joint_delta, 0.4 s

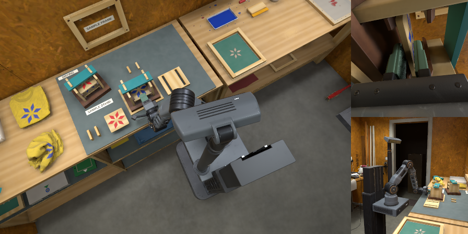R joints -60 35 129 -125 80 -103, 414 312 78, 99 11 0, 0 0 100, 17. Torso joints 472. Base. Camera -147 311 1168, 33 -10 -94, -39 -92 -3

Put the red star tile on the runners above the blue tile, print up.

R493498505507503502507 B500500500
